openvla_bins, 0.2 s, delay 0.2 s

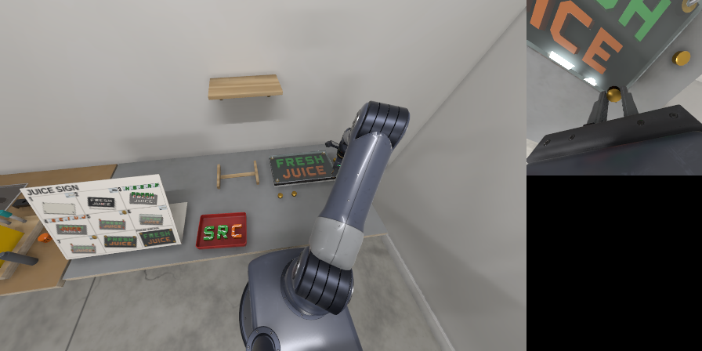R 365 -17 891, 0 61 79, 47 -70 54, 25. Base. Head -8 52. Camera 749, 0 -61 -79

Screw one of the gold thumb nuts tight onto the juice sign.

129 128 128 127 146 151 35 128 128 128 128 128
